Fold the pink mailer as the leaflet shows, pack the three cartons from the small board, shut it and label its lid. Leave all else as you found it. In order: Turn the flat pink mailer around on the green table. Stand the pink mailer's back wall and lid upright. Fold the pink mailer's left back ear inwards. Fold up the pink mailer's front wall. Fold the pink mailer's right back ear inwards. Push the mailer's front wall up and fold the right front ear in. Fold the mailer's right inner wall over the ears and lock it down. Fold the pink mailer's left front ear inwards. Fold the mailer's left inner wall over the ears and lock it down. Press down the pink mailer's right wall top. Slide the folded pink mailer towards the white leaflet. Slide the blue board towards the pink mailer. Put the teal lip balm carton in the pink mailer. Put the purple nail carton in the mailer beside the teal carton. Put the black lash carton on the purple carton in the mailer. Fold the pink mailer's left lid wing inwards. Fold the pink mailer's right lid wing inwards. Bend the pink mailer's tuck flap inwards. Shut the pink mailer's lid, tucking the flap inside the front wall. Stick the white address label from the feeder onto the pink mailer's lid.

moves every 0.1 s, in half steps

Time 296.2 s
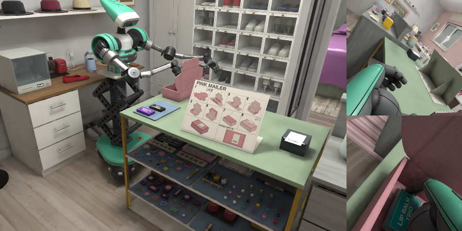C526 R529683728500600500579500439074t515503625i523592626m506592625r490543556l478542551e434646702 L576644748455521413411500546060t515491625i521416625m504416625r488415622l473413609e497635829

R498506501
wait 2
Rt501513500i500494500m500493500
Rt500501500i500500501m500500501
Rt500499500i500501500m500501500
Rt500499500i500502500m500502500
Rt500499500i500502500m500503500
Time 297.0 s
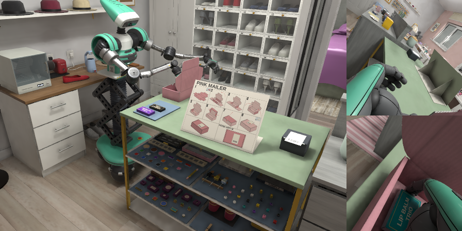C526 R529683729501600499579499439078t515501625i523594626m506593625r490543556l478542551e434646702 L576644748455521413411500546060t515491625i521416625m504416625r488415622l473413609e497635829

Rt500498500i500503500m500504500
Rt500494500i500505500m500509501r500498504l501498502
Rt500492500m501510501r500499503l500499503
Rm501511501r500498507l501498506
Rt500498500i500501500m501510500l500499504
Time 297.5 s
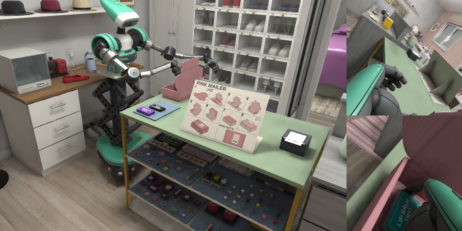C526 R529683729501600499579499439092t515492624i524600626m506598625r490542560l478541554e434646702 L576644748455521413411500546060t515491625i521416625m504416625r488415622l473413609e497635829

Rt500501500r500500504
Rr500500502l500500502
R501492497m500503500r500499503l501499503
R501468497t500506501i500497500m500496500r500499501l501500502
R499436498501496502500t500511502i500494501m500491500r500500498l501500498e510476485
